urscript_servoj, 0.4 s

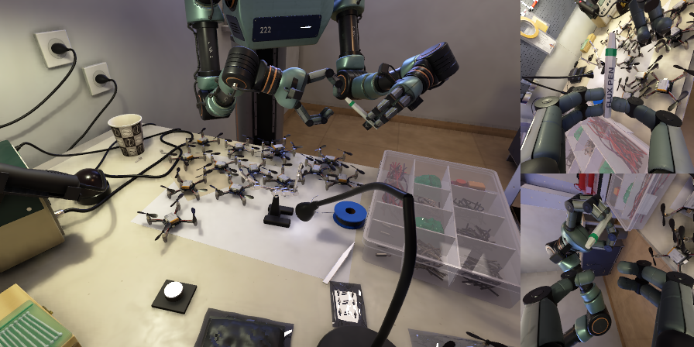R joints 4 2 124 63 -86 123, 467 -40 893, 32 88 -36, 3 -38 -92, 29, tips 0 -25 131, 12 21 131, -12 21 130. L joints 23 -7 97 55 -93 -19, 557 -8 874, 19 -88 -43, -69 19 -70, 5, tips 0 12 128, 12 -10 131, -12 -10 130. Torso joints 578. Camera 1019 -450 1134, -78 31 -55, 37 93 -1
servoj([0.0646, 0.0411, 2.1593, 1.1049, -1.5087, 2.1451]) # right
rq_move(197) # right
set_thumb([0.000, -0.025, 0.131]) # right
set_index([0.012, 0.021, 0.131]) # right
set_middle([-0.012, 0.021, 0.130]) # right
servoj([0.3962, -0.1229, 1.6895, 0.9644, -1.6260, -0.3355]) # left
rq_move(244) # left
set_thumb([0.000, 0.012, 0.128]) # left
set_index([0.012, -0.010, 0.131]) # left
set_middle([-0.012, -0.010, 0.130]) # left
set_torso([0.578])

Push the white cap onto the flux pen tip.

servoj([-0.2241, 0.1237, 2.3002, 1.3268, -1.3701, 2.1635]) # right
rq_move(202) # right
set_thumb([0.000, -0.023, 0.130]) # right
set_index([0.012, 0.021, 0.130]) # right
servoj([0.2305, -0.0878, 1.8076, 1.1864, -1.6712, -0.6288]) # left
rq_move(255) # left
set_thumb([0.000, -0.001, 0.121]) # left
set_index([0.012, 0.001, 0.125]) # left
set_middle([-0.012, 0.003, 0.121]) # left
